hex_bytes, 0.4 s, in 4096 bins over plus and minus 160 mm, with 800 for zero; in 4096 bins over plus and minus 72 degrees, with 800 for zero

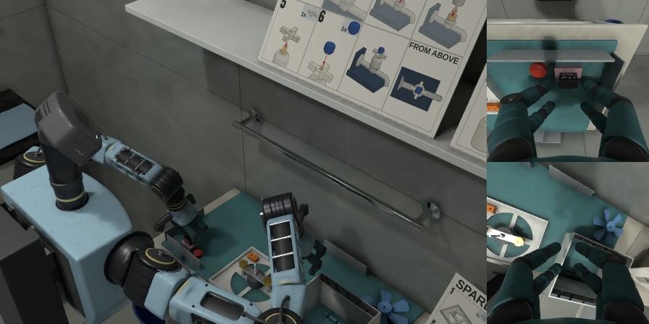R 100 1086 1030, 28 94 18, 90 -19 -40, 19, tips 18 -17 131, 19 18 131, -19 17 131, -19 -17 131. L -203 1211 1288, 20 96 19, -68 0 74, 40, tips 18 28 131, 19 -28 131, -19 -28 131, -19 28 131. Camera 1264, -3 60 80, 100 5 0

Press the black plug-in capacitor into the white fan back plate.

800800800800800800D3D800800800800800800800800800800800800806805847800800800A5B800800800800800800800800800800800800
